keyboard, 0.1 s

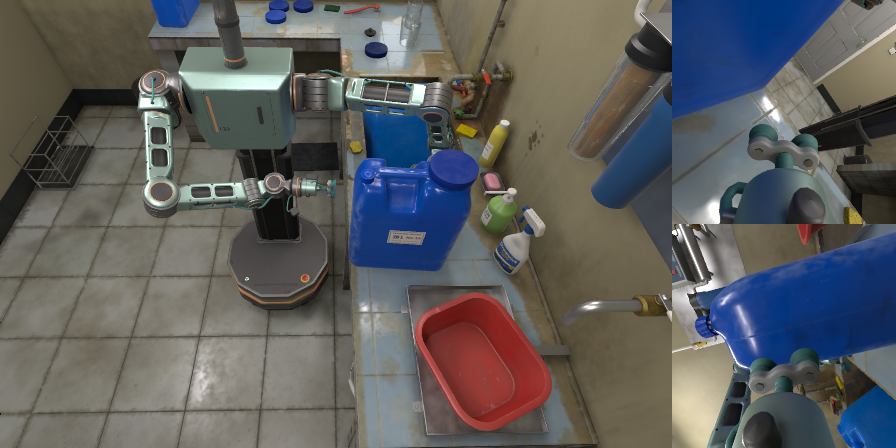R 15 896 777, 100 1 -6, -1 100 0, 40. L 226 1070 930, -82 53 -21, -48 -44 76, 40. Camera 2039, 1 81 58, 100 -2 0

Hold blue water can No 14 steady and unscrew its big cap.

R> a1 r1 w2 k2 l1 L> d3 r10 s2
